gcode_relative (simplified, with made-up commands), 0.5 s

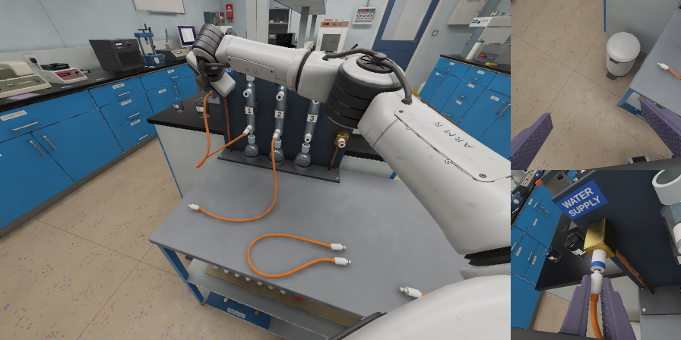R 803 -131 323, 83 -8 -56, -49 -59 -64, 15. L 416 300 362, 42 0 -91, 0 -100 0, 128. Base. Head -22 39. Camera 149 -32 500, 72 -29 -64, -37 -93 0

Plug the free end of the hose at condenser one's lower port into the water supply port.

T1 G91 G1 X2.0 Y-2.5 Z-0.4 A-0.2 B-0.3 C-0.4 S0.0
M100 (base) -0.3 0.1 0.0
